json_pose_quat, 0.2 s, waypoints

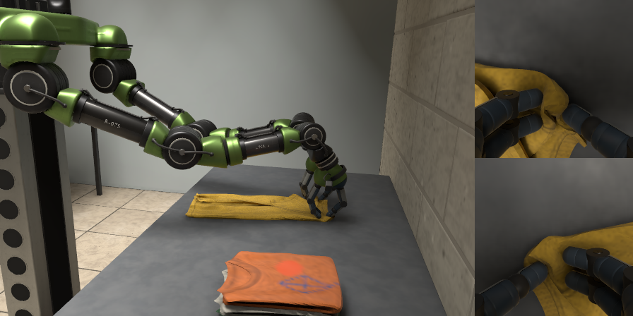R 804 -44 818, -7 6 -100, -100 5 7, 13, tips 0 -14 143, 12 16 145, -12 16 145. L 789 74 818, -6 -6 -100, 98 19 -7, 16, tips 0 16 142, 12 -17 145, -12 -16 144. Base. Camera 677 -1136 1268, -11 96 -26, 99 12 1
{"right": {"position": [0.804, -0.044, 0.818], "rotation": [0.004, 0.686, -0.726, -0.045], "gripper": 0.013, "thumb": [0.000, -0.014, 0.143], "index": [0.012, 0.016, 0.145], "middle": [-0.012, 0.016, 0.145]}, "left": {"position": [0.789, 0.074, 0.818], "rotation": [0.004, -0.634, -0.772, 0.042], "gripper": 0.016, "thumb": [0.000, 0.016, 0.142], "index": [0.012, -0.017, 0.145], "middle": [-0.012, -0.016, 0.144]}, "base": [0.000, 0.000, 0.000]}

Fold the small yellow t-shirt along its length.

{"right": {"position": [0.801, -0.045, 0.818], "gripper": 0.006, "thumb": [0.000, -0.010, 0.142], "index": [0.012, 0.012, 0.144], "middle": [-0.012, 0.012, 0.144]}, "left": {"position": [0.785, 0.073, 0.817], "gripper": 0.009, "thumb": [0.000, 0.013, 0.143], "index": [0.012, -0.013, 0.145], "middle": [-0.012, -0.012, 0.144]}}
